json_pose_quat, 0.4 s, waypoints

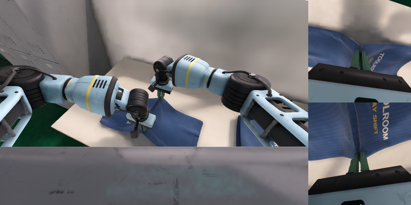R 532 -37 911, -5 2 -100, 42 91 0, 7. L 346 51 910, 4 -2 -100, 40 92 0, 6. Base. Head 0 52. Camera 92 0 1432, 62 0 -79, 0 -100 0
{"right": {"position": [0.532, -0.037, 0.911], "rotation": [0.025, -0.214, -0.977, -0.007], "gripper": 0.007}, "left": {"position": [0.346, 0.051, 0.910], "rotation": [0.020, 0.202, 0.979, -0.004], "gripper": 0.006}, "base": [0.000, 0.000, 0.000], "head": [0.000, 0.908]}

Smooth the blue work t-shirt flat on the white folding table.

{"right": {"position": [0.531, -0.038, 0.943], "rotation": [0.023, -0.214, -0.977, -0.005], "gripper": 0.008}, "left": {"position": [0.346, 0.051, 0.944], "gripper": 0.007}}
